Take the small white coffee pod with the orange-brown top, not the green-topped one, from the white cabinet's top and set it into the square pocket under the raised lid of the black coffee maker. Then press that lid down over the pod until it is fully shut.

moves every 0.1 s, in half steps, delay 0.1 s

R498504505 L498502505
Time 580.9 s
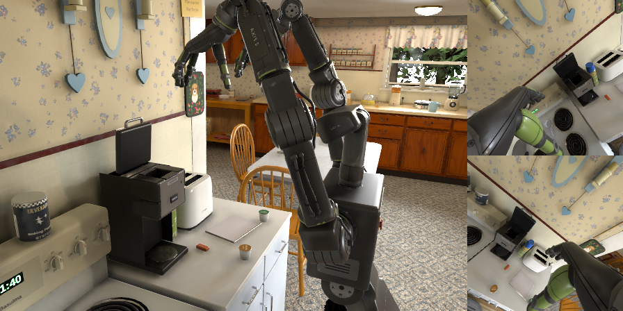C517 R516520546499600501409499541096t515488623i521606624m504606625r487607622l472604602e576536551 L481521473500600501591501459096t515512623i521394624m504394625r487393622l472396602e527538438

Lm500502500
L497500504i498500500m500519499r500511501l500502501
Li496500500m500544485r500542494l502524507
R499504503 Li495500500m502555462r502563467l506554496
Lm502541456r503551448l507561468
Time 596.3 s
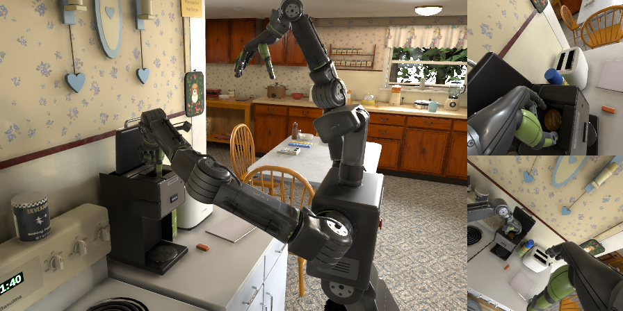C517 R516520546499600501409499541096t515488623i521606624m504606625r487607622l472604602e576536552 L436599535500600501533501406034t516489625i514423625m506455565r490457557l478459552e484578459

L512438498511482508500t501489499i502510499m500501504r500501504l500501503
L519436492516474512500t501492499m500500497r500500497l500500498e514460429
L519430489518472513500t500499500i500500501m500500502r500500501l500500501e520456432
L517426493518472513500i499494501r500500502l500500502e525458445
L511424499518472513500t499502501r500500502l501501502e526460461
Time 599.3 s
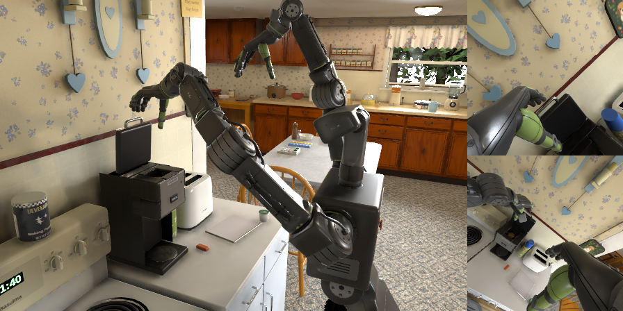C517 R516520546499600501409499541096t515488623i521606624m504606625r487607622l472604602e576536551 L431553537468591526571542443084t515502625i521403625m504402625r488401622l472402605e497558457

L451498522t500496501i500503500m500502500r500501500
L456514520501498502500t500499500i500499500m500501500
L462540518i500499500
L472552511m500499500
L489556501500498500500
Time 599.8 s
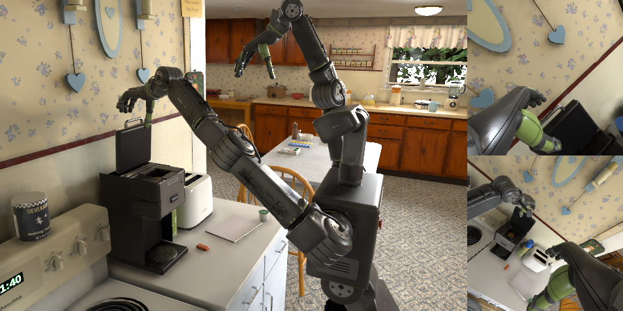C517 R516520546499600501409499541096t515488623i521606624m504606625r487607622l472604602e576536551 L420556543467591526571542443082t515502625i521404626m504404625r488403621l472403606e497564474

L507554496500498500500e478492414
L526540493e491484416
L541526487
L552516483
L559516479
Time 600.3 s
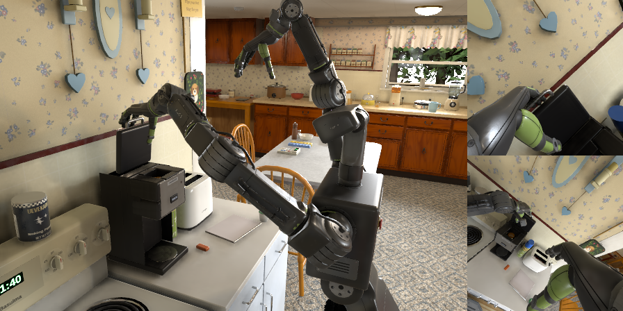C517 R516520546499600501409499541096t515488623i521606624m504606625r487607622l472604602e576536552 L424567540466590526571543444084t515502624i521403625m504404625r488403621l472403606e492563455

L564522476i500501500
L566530475e519484426
L563540477i500502500e519488430
L558548477
L551556481
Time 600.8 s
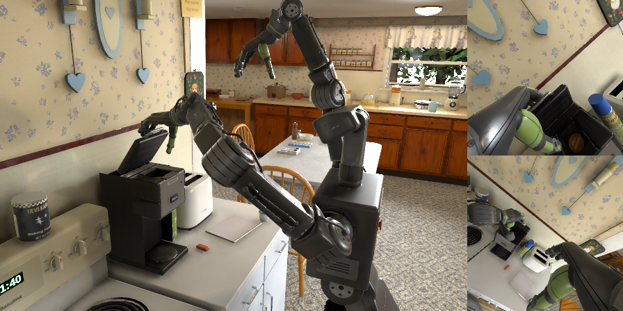C517 R516520546499600501409499541096t515488623i521606624m504606625r487607622l472604602e576536551 L441574533466590527571543444084t515502624i521403625m504404625r488403621l472403606e496559438

L542560486497498499500
L531560490
L524558494499500498500
L516552496e501508472
L511544499
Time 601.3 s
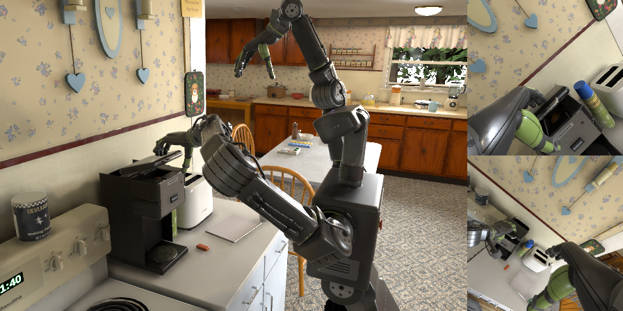C517 R516520546499600501409499541096t515488623i521606624m504606625r487607622l472604602e576536551 L453589528466590526571543444083t515502624i521404625m504404625r488403621l472403606e496561429

L505532502
L502524504
L499516503
L499514503i500499500
L499514503
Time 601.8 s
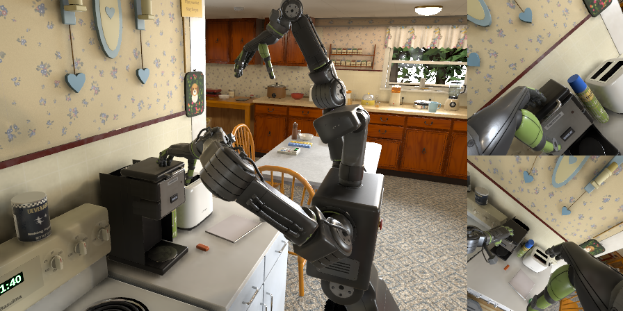C517 R516520546499600501409499541096t515488623i521606624m504606625r487607622l472604602e576536552 L454596527467591526571542444083t515502624i521404625m504403625r488403621l472403606e495562427

L497516504
Li500501500m500503500
Lm500504501
Li500502501
Li500502501m500505501
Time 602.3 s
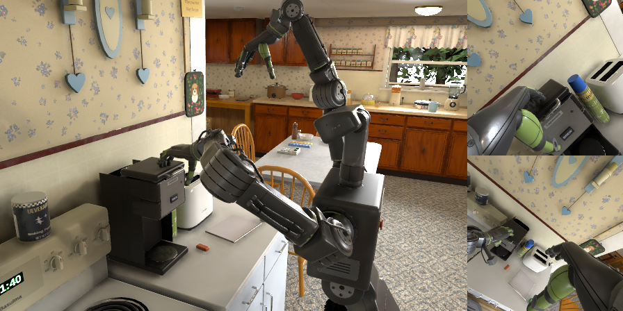C517 R516520546499600501409499541096t515488623i521606624m504606625r487607622l472604602e576536552 L455597527466590527571544445085t515502624i521403625m504401624r488403621l472403606e495563427

L496508505t500507499i500495500m500497501r500493500l500495498
L498488505t500510498i500494499m500493501r500491500l499493496
L504464503t500509499i500494499m500491501r500492500
L519440497i500495499m500494500r500496500e527478478
L534434488m500498499e533474473
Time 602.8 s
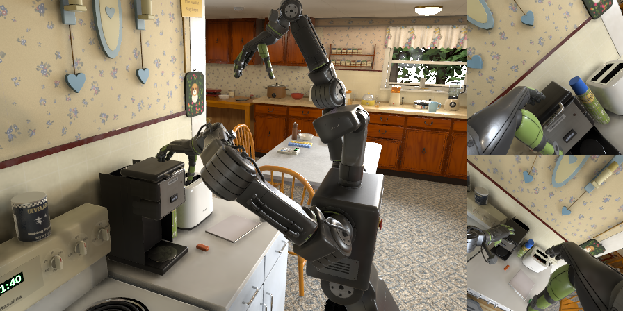C517 R515520546499600501409499541096t515488623i521606624m504606625r487607622l472604602e576536552 L455591527467591526571542444096t515512623i521396625m504394626r488394622l472396602e496561427

L551440481e534478466
L560456476e533484461
L565470473e534488458
L565476473
L559482479e518502463
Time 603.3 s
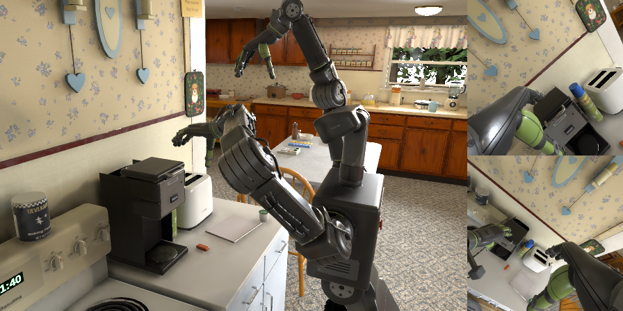C517 R516520545499600501409499541096t515488623i521606624m504606625r487607622l472604602e576536552 L471578520466590526571543444096t515512623i521394624m504393625r488393622l471396602e505555421

L545488487e505510472
L522496495e500510479
hold
hold
hold
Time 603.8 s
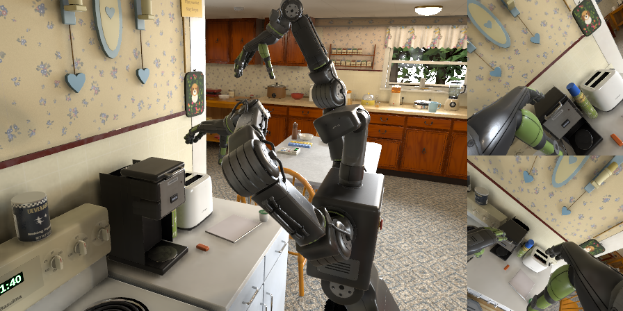C517 R516520546499600501409499541096t515488623i521606624m504606625r487607622l472604602e576536552 L479575516467591526571542444096t515512623i521394624m504393625r488393622l471396602e506555417

hold
hold
hold
hold
hold
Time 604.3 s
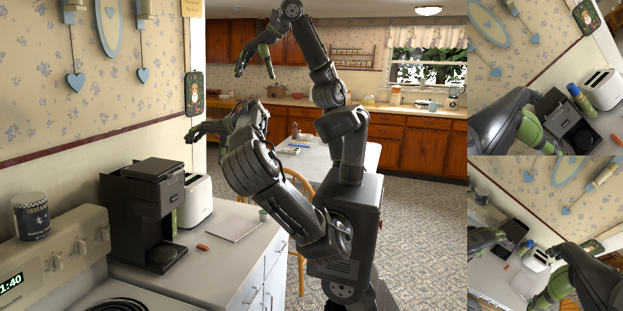C517 R516520546499600501409499541096t515488623i521606624m504606625r487607622l472604602e576536552 L479575516467591526571542444096t515512623i521394624m504393625r488393622l471396602e506555417

hold
hold
hold
hold
hold
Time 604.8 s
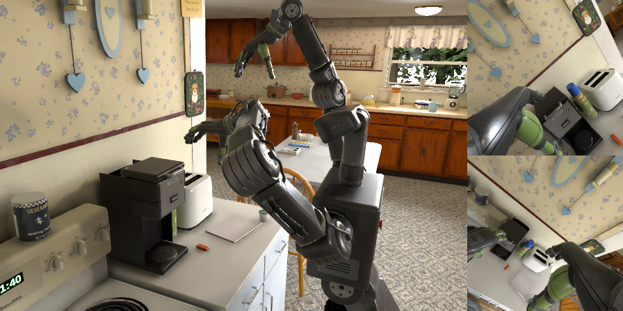C517 R516520546499600501409499541096t515488623i521606624m504606625r487607622l472604602e576536552 L479575516467591526571542444096t515512623i521394624m504393625r488393622l471396602e506555417

done
